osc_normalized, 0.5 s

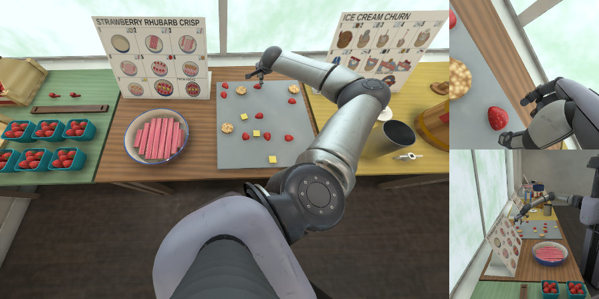R 550 -428 60, -5 -15 -99, 95 -32 0, 30, tips 13 10 105, 13 68 105, 5 37 62, -8 34 56. Base. Head -26 67. Camera 103 -28 580, 35 -17 -92, -44 -90 0

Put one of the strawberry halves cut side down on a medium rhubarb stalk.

[0.004, 0.003, -0.003, 0.000, 0.000, 0.000, 0.26, 0.000, 0.000, 0.000, 0.000, 0.000, 0.000, 0.000, 0.000, 0.000, 0.000, 0.000, 0.000, 0.000, 0.000, 0.000, 0.000, 0.000]
